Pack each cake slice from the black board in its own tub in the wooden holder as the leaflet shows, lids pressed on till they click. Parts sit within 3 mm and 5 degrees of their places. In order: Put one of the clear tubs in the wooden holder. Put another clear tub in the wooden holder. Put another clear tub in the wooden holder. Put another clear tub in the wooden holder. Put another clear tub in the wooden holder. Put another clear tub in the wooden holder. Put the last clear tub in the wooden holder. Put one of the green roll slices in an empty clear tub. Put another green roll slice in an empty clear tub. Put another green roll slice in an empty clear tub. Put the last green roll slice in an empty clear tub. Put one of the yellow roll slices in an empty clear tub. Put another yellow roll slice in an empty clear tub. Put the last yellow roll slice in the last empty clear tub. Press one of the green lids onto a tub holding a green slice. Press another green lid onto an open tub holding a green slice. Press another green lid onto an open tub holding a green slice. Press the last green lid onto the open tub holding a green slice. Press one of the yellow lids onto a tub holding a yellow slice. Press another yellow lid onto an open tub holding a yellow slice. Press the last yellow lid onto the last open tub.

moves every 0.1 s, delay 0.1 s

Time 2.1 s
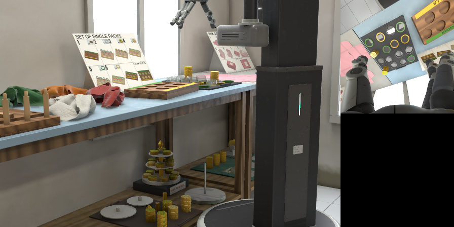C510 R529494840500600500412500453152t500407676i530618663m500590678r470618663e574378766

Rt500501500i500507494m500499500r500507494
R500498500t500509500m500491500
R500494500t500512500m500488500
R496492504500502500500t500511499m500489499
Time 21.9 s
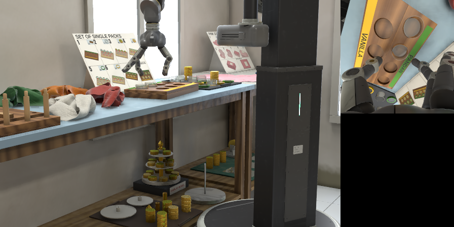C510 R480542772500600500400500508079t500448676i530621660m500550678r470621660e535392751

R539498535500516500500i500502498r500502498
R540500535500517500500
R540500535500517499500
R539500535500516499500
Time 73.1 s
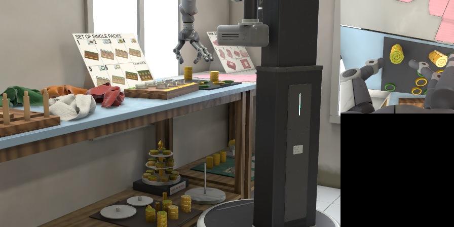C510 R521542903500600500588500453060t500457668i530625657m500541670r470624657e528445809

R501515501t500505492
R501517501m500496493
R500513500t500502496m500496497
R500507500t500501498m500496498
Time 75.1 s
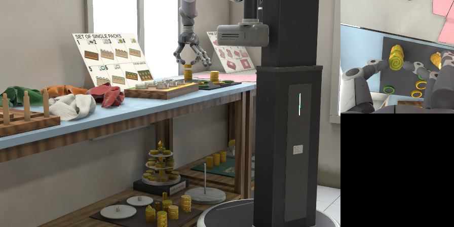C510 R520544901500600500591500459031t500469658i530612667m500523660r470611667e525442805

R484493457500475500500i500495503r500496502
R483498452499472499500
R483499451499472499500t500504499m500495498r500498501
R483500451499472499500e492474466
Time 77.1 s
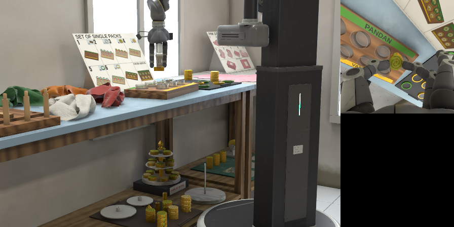C510 R482542793500600500482500598028t500470658i530605671m500522660r470605671e528397748

R483500451499472500500
R483500451499471500500
R483500452500472500500
R483501452500473500500
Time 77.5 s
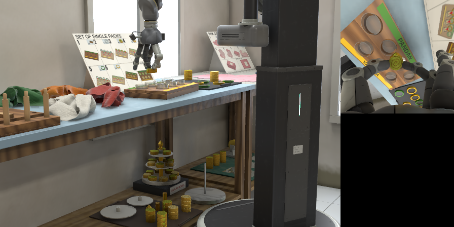C510 R474542771500600500441500581028t500470658i530605671m500522660r470605671e529396740

R484504454499474500500
R486509462499478500500
R490513472500483500500
R494513483500490501500
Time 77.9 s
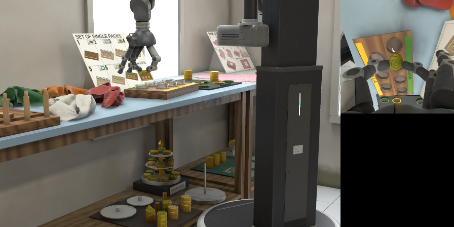C510 R467545753501600500416500554028t500470658i530605671m500522660r470605671e526399735

R498511492499496501500
R500506499499499500500
hold
hold
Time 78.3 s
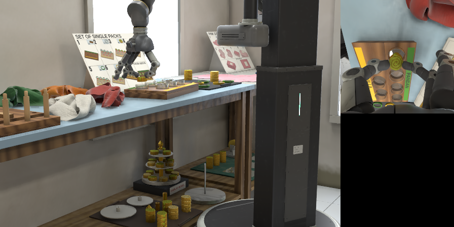C510 R466549750500600500412501548028t500470658i530605671m500522660r470605671e524400735

hold
hold
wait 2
R500504500
R500509499500499500500
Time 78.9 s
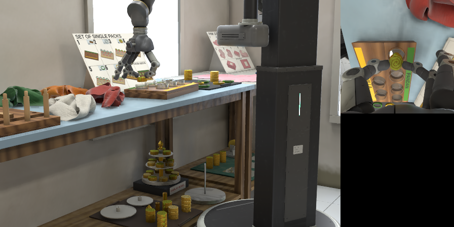C510 R466549749500600499412500548028t500470658i530605671m500522660r470605671e523401736

R499512499
R499511500
R500508501
R501505501
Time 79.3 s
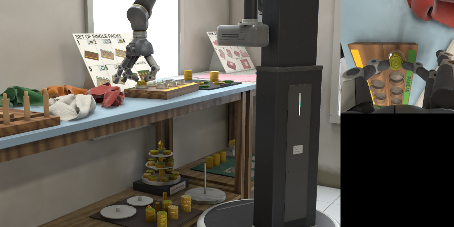C510 R466554749501600499412501547028t500470658i530605671m500522660r470605671e520404736

R500502500
hold
R500500500
hold
Rt500502499m500497498
R500499500t500501500m500499500
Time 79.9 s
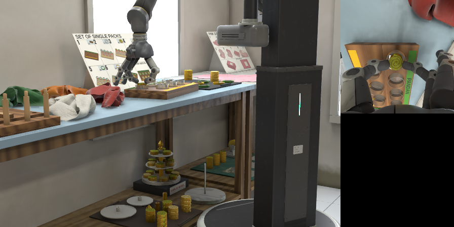C510 R466555749500600499412501547028t500470658i530605671m500522660r470605671e520404736

R500498500t500499500m500501500
R500497500t500498500m500502500
R501495500t500496500m500504500
R501491500t500492501i500506496m500511500r500506496
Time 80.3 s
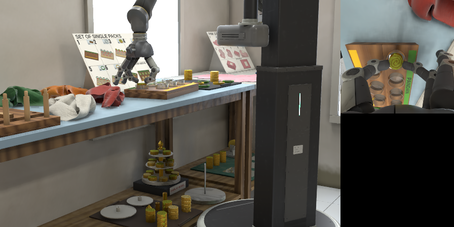C510 R466554749500600499412501547030t500469658i530605671m500523660r470605671e521404736

R500488500t500490508i500512492m500517510r500512492
R500485500i500514490r500513492
R501482502501501500500t500495507i500512491r500510493
R504480509500505500500t500498503i500508494r500508494
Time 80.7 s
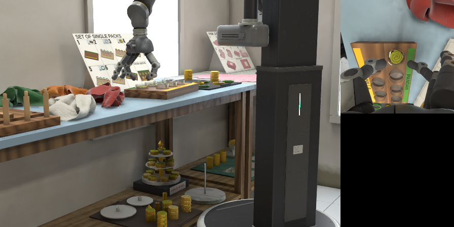C510 R466548749500600500412500548057t500459665i530617663m500540669r470618663e525399735

R507480518500511500500t500499502i500505496r500505495
R511487533500519500500t500499501
R515494543500525500500t500500499r500501499
R517498548500528499500i500502498r500503497e501499511
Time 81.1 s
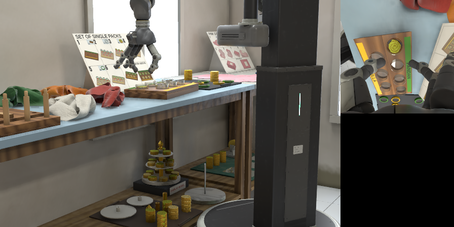C510 R470541760499600500425499566060t500457669i530623659m500541670r470620661e529395739

R518499549500529499500t500500499r500503497e499501511
R518500549500529500500r500505496e499501514
R517500549500529500500
R518500549500528500500r500505496
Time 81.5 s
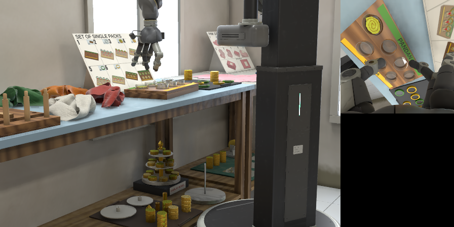C510 R478541782500600500462500592060t500457667i530622659m500541670r470621660e529396746

R518500549500528500500r500504496
R518500549501529500500r500502498
R517500549501529500500
R518500549500529500500
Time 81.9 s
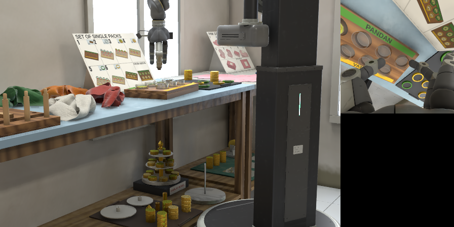C510 R485541804500600500506500600060t500457667i530622659m500541670r470625657e527399754

R518500549500528500500
R518500549501528500500
R517499549501529500500
R517500549500529500500
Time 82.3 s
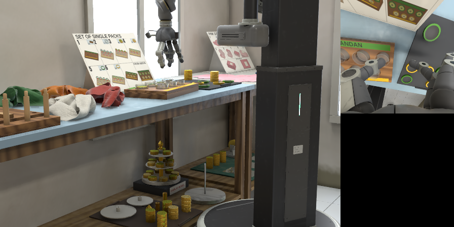C510 R492541823500600500544500590060t500457667i530622659m500541670r470625656e525403760

R518500549500528500500
R518500549501528500500e491520521
R518500549501529500500
R517500549501528500500
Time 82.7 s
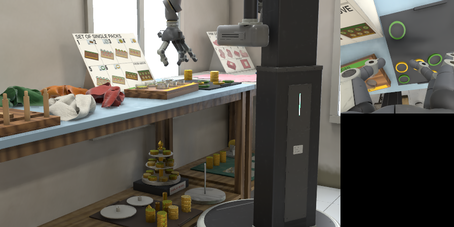C510 R501541848500600499582500557060t500457667i530622659m500541670r470625656e520413773

R518500549501528500500
R518500549501529500500
R517500549501529501500
R517500549500528501500
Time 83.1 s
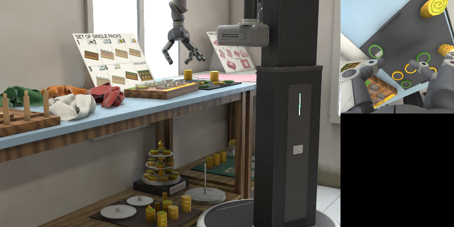C510 R509541870500600500599500515060t500457667i530622659m500541670r470625656e519425787

R519500549500528500500
R518501548501528500500
R516503546501527501500
R514507539501522501500
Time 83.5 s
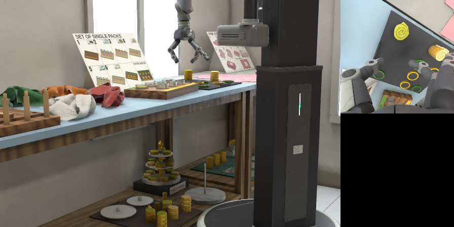C510 R517541892500600499596499471060t500457667i530622659m500541670r470625656e524439802

R512512530501517500500
R506512518501510500500
R502511507501504501500
R501506502
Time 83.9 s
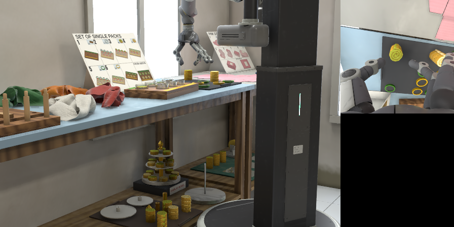C510 R521546903500600499587499450060t500457667i530622659m500541670r470625656e528448810

R500502500501500500500
hold
hold
hold
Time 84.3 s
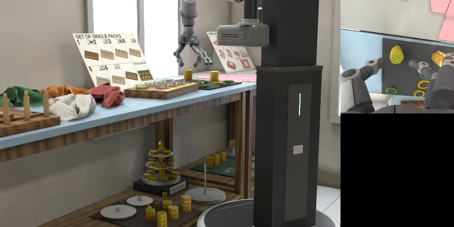C510 R521547903500600500586500449060t500457667i530622659m500541670r470625656e527448810

hold
hold
R500508500t500504495m500495493
R501516501t500505493
R501517501t500504493m500496492
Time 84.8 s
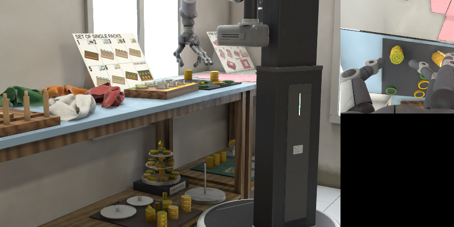C510 R521549903500600500586500450054t500459665i530622659m500537666r470625656e527450810

R501513500m500496496
R501508499m500496497
R500503500t500501498m500496499
R500501501t500502499m500495499
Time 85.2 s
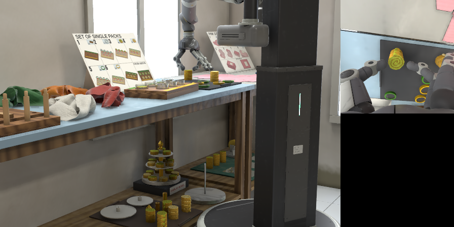C510 R521554904500600500586500450046t500463659i530622659m500533660r470625656e527452811

Rt500503500m500495500
Rt500503501m500495500
Rt500503500m500495500
Rt500504500m500495500
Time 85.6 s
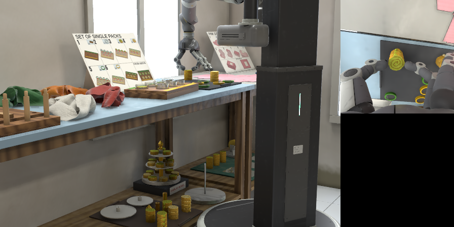C510 R521554904500600500586500450038t500466658i530622659m500527660r470625656e528452811

Rt500506500m500495500
Rt500502500m500499500
Rt500502499i500501499m500497498r500498502
Ri500498502m500495497r500493506
R500499499t500503499i500495504m500494498r500493506
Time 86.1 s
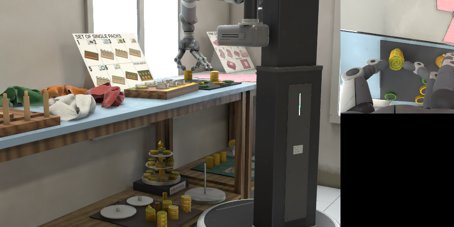C510 R521554904500600500586500450033t500468658i530622660m500524660r470624657e527452811

R500494499i500495504r500493506
R499488498500499500500i500496503m500496499r500492506
R496482490500493500500i500499501
R493480478500485500500e488475480
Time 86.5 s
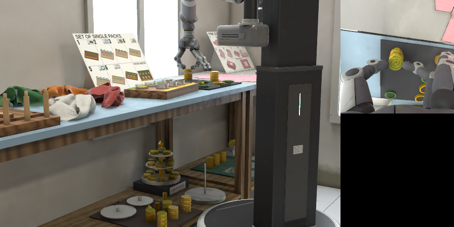C510 R521551903500600500587500451031t500468658i530613667m500523660r470615665e526447809

R488484465500477500500t500504499i500501499m500496499r500496503
R484492455500470499500
R483497451499467499500
R483499450499467499500
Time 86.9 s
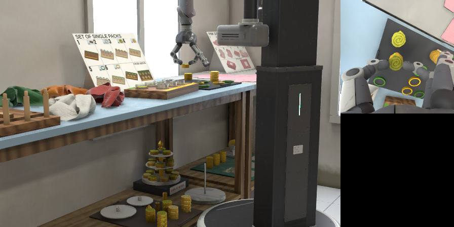C510 R515545886500600501599500488030t500469659i530611668m500523660r470610669e520432795

R483500451499467500500t500503498m500495498r500501499
R483500450499467500500
R483499450500467499500
R483500450500467499500r500498501
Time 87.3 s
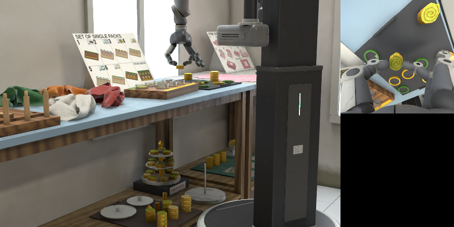C510 R508545864499600501592500539029t500470658i530610669m500523660r470610668e520419781

R483500451499467499500
R483500452499468500500
R483500451499467500500r500497502
R484499451499467499500e505483477
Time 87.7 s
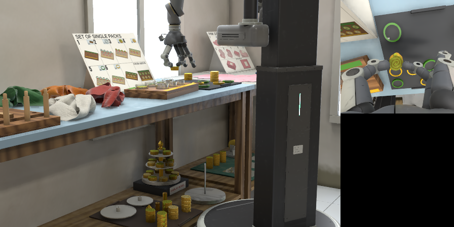C510 R500545842499600501560500580029t500470658i530610669m500522660r470608669e523408771

R484499451499468499500e505485477
R483500451499468500500e507486480
R483500451499467500500
R483500451500467500500
